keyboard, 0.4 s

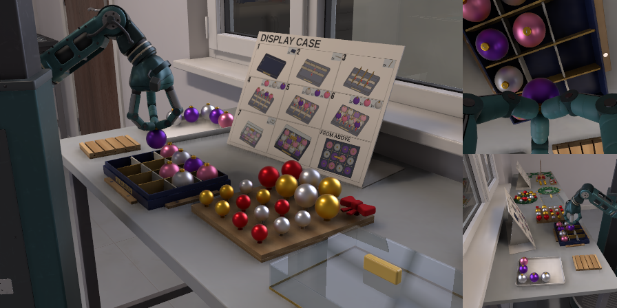R -175 343 1163, 2 100 1, -96 2 29, 5, tips 0 -11 136, 10 6 136, -9 5 136. Base. Camera 449, -1 33 94, 100 3 0

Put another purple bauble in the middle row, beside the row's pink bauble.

> d2 f34 s16 x5
